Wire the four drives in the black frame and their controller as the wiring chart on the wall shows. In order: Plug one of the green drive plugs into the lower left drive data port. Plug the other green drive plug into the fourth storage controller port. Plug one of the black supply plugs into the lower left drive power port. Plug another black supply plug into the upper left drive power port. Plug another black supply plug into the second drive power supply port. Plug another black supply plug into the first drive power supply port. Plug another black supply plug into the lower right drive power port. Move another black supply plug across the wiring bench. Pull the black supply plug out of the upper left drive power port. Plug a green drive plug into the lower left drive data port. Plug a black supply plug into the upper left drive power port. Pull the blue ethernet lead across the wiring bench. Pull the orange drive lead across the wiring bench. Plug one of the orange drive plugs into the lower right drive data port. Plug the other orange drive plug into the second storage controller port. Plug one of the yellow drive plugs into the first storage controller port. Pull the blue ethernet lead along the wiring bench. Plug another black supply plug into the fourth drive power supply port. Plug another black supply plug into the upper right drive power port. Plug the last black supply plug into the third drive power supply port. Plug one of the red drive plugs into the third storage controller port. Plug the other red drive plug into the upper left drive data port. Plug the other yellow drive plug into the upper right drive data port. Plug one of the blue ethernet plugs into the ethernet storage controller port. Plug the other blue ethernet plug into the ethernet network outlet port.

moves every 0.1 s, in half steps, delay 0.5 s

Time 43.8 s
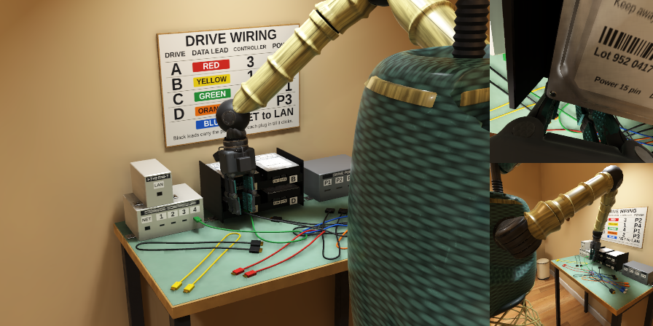C518 R491642603506599486590500543028e576505592

R500500500500500500481
hold
R499500502
hold
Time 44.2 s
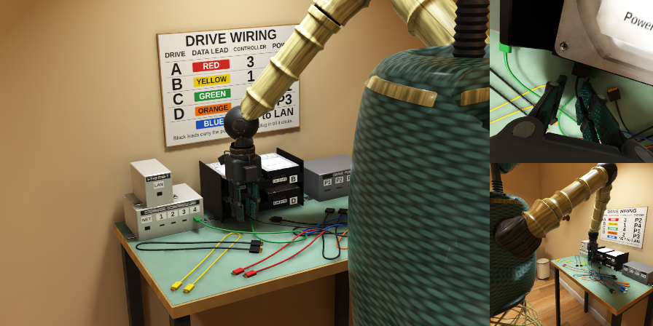C518 R493644599500600500590500543028e572497586

R499502502
R496500507
R492498512
R493500514
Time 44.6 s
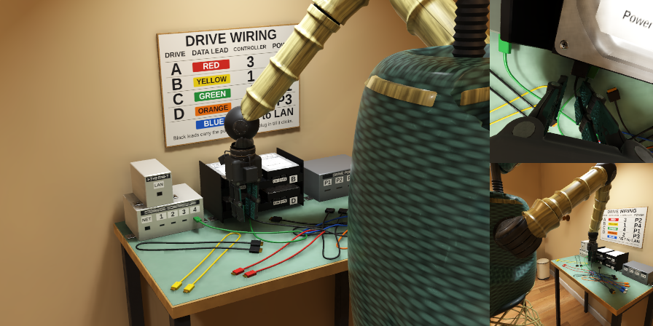C518 R493644599500600500590500543016e571497585

R493500514
R491498518
R490498520
hold
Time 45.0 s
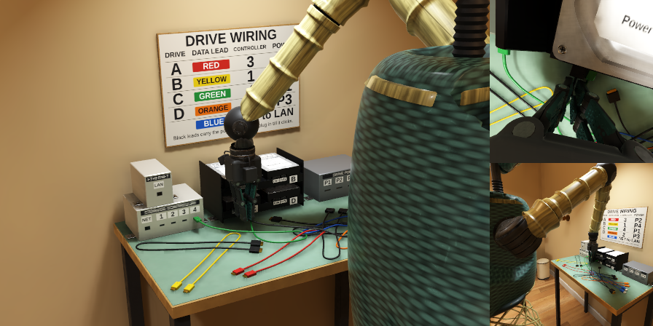C518 R492645600500600500590500543008e571498585

hold
R496500507
R501500496503500502512
R502498494
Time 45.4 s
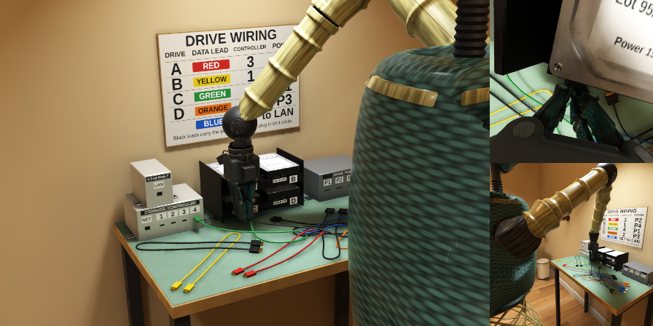C518 R492645602501600499590499543008e571499587

R503498495
hold
R501498498
R500484500
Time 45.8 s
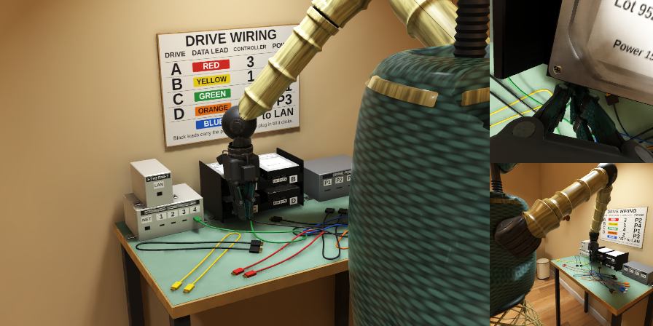C518 R492645602501600499591500542008e572499587

R500470500
R500474500
hold
R498500499
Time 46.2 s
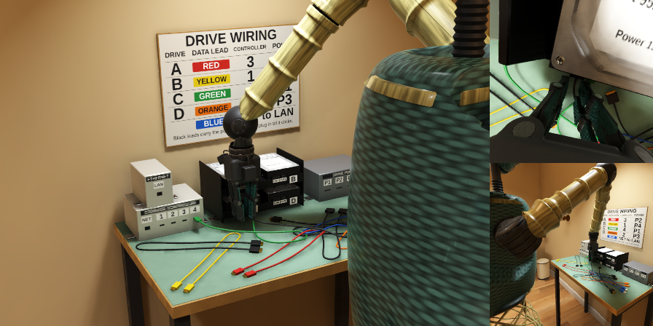C518 R492644601500600500590500543020e571498585

hold
hold
hold
R516482494500504500500e521486497
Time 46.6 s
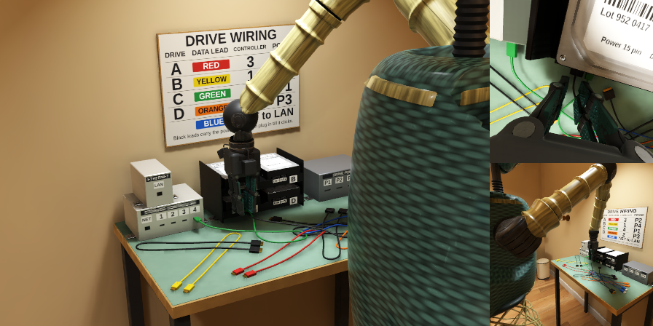C518 R492640601500600500591500542020e573495584

R536468488500510500506e537468491
R570474495498524499500e550462490
R597492513497536501513e558466495
R607504527496542499500e565474499
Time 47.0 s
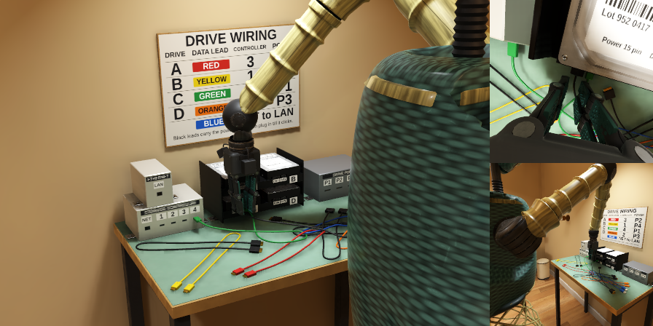C518 R492640601500600500591500542020e573495584

R607506534497544498509e563480503
R607508537497544498500
R605510537498544499508
R604516539498544499500e556494506
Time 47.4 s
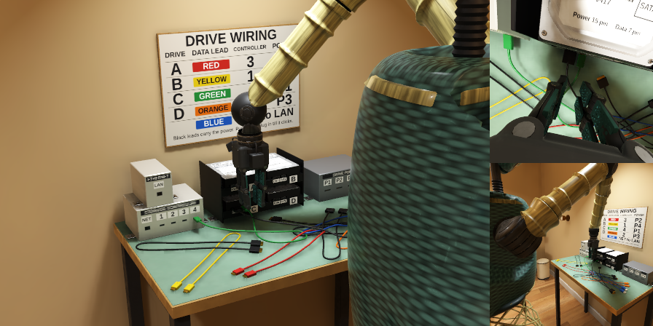C518 R500635599501600500594500534026e580490583

R596524536497542501504
R580530531497534501500
R558534521498524499500
R533530512499516497500
